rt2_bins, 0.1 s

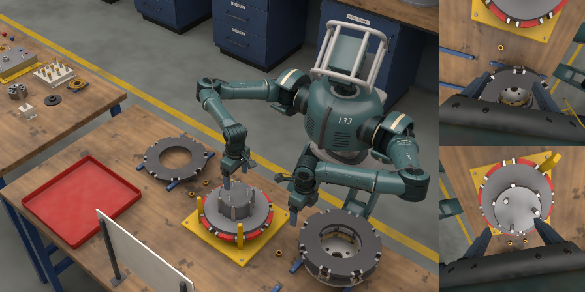R 444 -160 208, -1 0 -100, 100 5 -1, 90. L 429 106 207, 0 1 -100, -100 -5 0, 90. Base. Camera 1380 627 1490, -54 -50 -68, -65 76 -3

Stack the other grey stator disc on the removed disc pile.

0 130 111 128 128 127 125 45 133 110 128 128 128 126 46 128 128 128
